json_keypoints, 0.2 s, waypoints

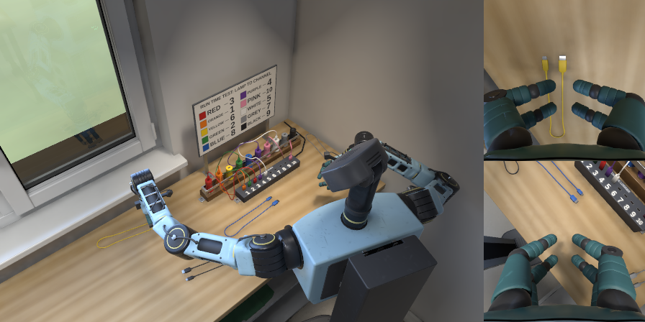R 408 -145 166, 17 47 -87, 94 -33 0, 21, tips 19 -18 131, 19 19 131, -19 19 131, -19 -18 131. L 548 498 60, 0 -1 -100, -100 -8 0, 20, tips 19 18 109, 19 -18 109, -19 -18 109, -19 18 109. Base. Camera -456 485 1294, 67 -23 -70, -34 -94 -2
{"right": {"points": [388.5, -201.8, 270.3, 389.0, -138.2, 166.5, 427.6, -151.8, 166.4], "thumb": [18.5, -18.2, 131.3], "index": [18.6, 18.9, 131.1], "middle": [-18.6, 19.0, 130.6], "ring": [-18.6, -18.5, 130.8]}, "left": {"points": [548.0, 498.7, 180.4, 528.1, 496.0, 60.4, 567.8, 499.3, 60.3], "thumb": [18.6, 17.9, 109.3], "index": [18.6, -18.1, 109.2], "middle": [-18.6, -18.3, 109.2], "ring": [-18.6, 18.1, 109.1]}, "base": [0.0, 0.0, 0.000]}

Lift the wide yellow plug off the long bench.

{"right": {"points": [388.0, -202.0, 270.1, 389.0, -138.5, 166.3, 427.4, -152.2, 166.3], "index": [18.6, 18.8, 131.1]}, "left": {"points": [549.1, 497.0, 162.4, 529.5, 495.4, 42.4, 568.9, 498.6, 42.4], "thumb": [18.6, 17.3, 109.2], "index": [18.6, -18.2, 109.1], "middle": [-18.6, -18.3, 109.1], "ring": [-18.6, 17.4, 109.1]}}
